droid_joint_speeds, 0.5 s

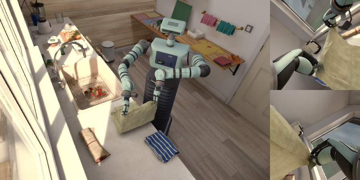R joints 81 29 -58 52 43 -35 40, 763 -78 1171, 61 3 -79, 72 40 57, 0, tips 14 37 103, 19 47 105, 3 44 104. L joints 105 43 -89 98 84 -96 125, 569 68 1171, 24 6 -97, -95 -21 -24, 0, tips 14 -37 103, 17 -49 106, 4 -44 104. Torso joints 337. Base. Camera 1442 237 2063, -70 -26 -67, -39 92 6

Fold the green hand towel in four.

[-0.02, 0.02, -0.01, 0.03, 0.05, -0.01, -0.02, 1.00, 0.000, 0.000, 0.000, 0.000, 0.000, 0.000, 0.000, 0.000, 0.000, -0.01, -0.03, -0.01, 0.00, 0.00, -0.01, 0.04, 1.00, 0.000, 0.000, 0.000, 0.000, 0.000, 0.000, 0.000, 0.000, 0.000, 0.000, 0.000, 0.000, 0.000]
